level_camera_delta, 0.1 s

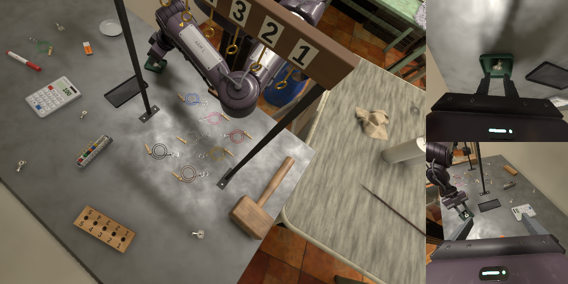R -361 397 656, 32 59 -74, -88 -11 -47, 110. L -136 632 598, -43 88 19, -41 0 -91, 29. Base. Camera 669, 14 92 38, 99 -15 0

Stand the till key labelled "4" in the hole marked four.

R500500500500500500500 L518466488501501500500 B500500500
